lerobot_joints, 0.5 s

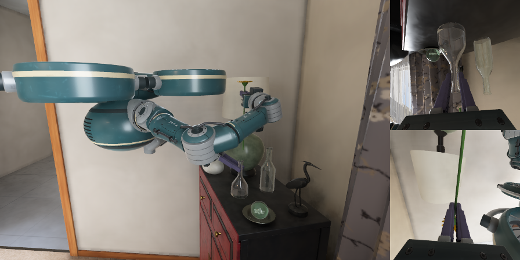R joints -35 77 56 92 -11 63 108, 344 -312 1255, 56 81 16, -82 57 0, 4. L joints 70 -19 -104 56 72 -3 6, 329 -316 960, 18 -92 -34, 98 20 -1, 17. Torso joints 564. Camera -306 -797 1292, 63 75 -22, 76 -64 -1
{"right_j1.pos": -34.9, "right_j2.pos": 76.9, "right_j3.pos": 55.6, "right_j4.pos": 91.9, "right_j5.pos": -10.7, "right_j6.pos": 63.3, "right_j7.pos": 107.9, "right_grip.pos": 5, "left_j1.pos": 70.4, "left_j2.pos": -19.2, "left_j3.pos": -104.4, "left_j4.pos": 55.9, "left_j5.pos": 72.5, "left_j6.pos": -3.5, "left_j7.pos": 6.4, "left_grip.pos": 22, "t1.pos": 564.5}

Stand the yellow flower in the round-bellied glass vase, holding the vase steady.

{"right_j1.pos": -34.9, "right_j2.pos": 75.9, "right_j3.pos": 50.0, "right_j4.pos": 90.4, "right_j5.pos": -7.4, "right_j6.pos": 68.1, "right_j7.pos": 101.6, "right_grip.pos": 6, "left_j1.pos": 70.3, "left_j2.pos": -19.2, "left_j3.pos": -104.4, "left_j4.pos": 55.9, "left_j5.pos": 72.5, "left_j6.pos": -3.3, "left_j7.pos": 6.4, "left_grip.pos": 17, "t1.pos": 564.5}
